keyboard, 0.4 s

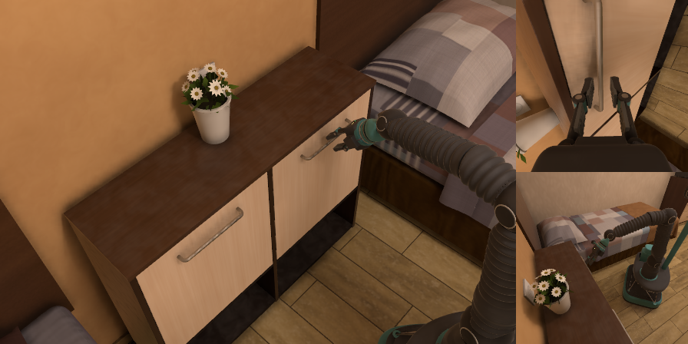R 163 1069 1054, -51 71 48, 52 70 -48, 26. Camera 1263, -4 75 66, 100 5 0

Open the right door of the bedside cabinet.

> a9 f16 w14 e1
